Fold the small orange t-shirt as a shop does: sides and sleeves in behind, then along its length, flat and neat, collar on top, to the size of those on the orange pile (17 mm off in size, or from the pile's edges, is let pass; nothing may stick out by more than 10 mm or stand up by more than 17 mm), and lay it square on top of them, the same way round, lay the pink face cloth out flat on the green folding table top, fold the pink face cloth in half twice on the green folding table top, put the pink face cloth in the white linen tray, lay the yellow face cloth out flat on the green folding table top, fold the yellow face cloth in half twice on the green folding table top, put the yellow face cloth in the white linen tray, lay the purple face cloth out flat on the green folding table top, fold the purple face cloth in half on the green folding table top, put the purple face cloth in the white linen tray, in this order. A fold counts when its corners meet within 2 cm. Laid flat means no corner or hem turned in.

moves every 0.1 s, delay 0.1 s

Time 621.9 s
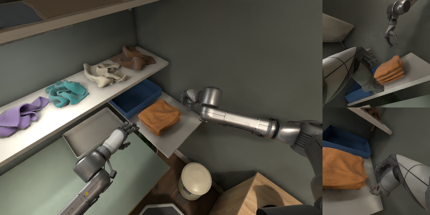C550 R534649379490599509475488596043t514521634i525581636m506581635r489581631e618599299 L463656335535575556460566437074t511494634i525404635m506404635r488403631e395636214

hold
hold
R500500495504500500500t500498500i500501500m500501500r500502500
R500502491508500501500i500502500m500502500r500503500
R499505488511499502500t500498500m500502500
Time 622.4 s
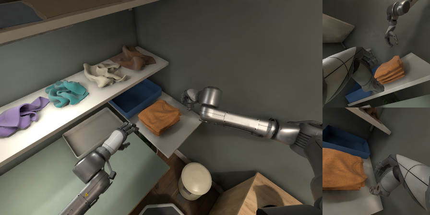C550 R534649379490599512476486596044t514521634i525581636m506581635r489581631e618600297 L462656334535575557460567437074t511494634i525404635m506404635r488403631e395636213

R499507487513499503500
R498509486514499503500
R497510487515499503500e497528468
R496511488515499503500
R496511489515499503500
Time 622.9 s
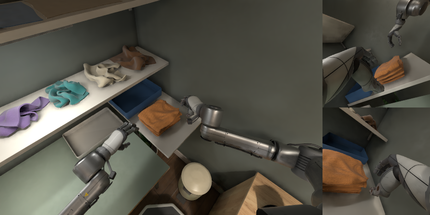C550 R533652374485593534476463590048t513519634i525583636m506583635r489584631e619613283 L462656334535575557460567437074t511494634i525404635m506404635r488403631e395636213

R495512489515499504500
R495512490515498504500
R494513491514498504500
R493513493514498504500
R493512494513499503500e454535456
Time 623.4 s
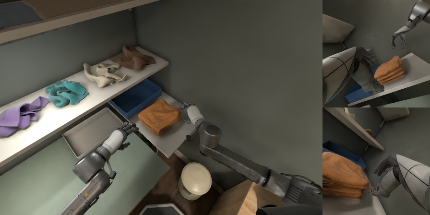C550 R530657370478579557477439576048t513519634i525583636m506583635r489584631e609630262 L462656334535575557460567437074t511494634i525404635m506404635r488403631e395636214

R495512495510500502500e466522470
R495514495509500503500e491505493
R493518497511499504500e513491517
R491518498513498504500
R492516498512497504500
